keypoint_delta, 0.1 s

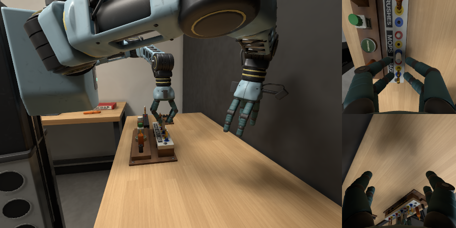R 211 158 486, -11 99 9, -64 0 -76, 110, tips 19 -63 131, 19 63 131, -19 63 131, -19 -63 131. L -29 187 657, 1 100 0, 98 -1 18, 27, tips 19 20 131, 19 -23 131, -19 -18 131, -19 18 131. Base. Camera 309, 0 25 97, 100 1 0

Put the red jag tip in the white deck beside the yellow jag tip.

R500500500497500497502499504t500501500i500500500m500500500r500499500 L484477545496501500505501501t500501500i500502499m500497500r500502500
